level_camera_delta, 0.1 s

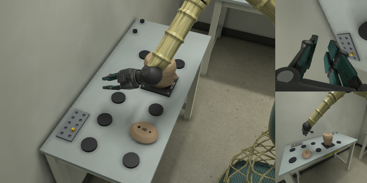R -119 936 926, -76 55 34, 7 60 -80, 26. Base. Camera 1932, 0 73 68, 100 0 0

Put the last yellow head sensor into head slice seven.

R454527470471508493500 B500500500
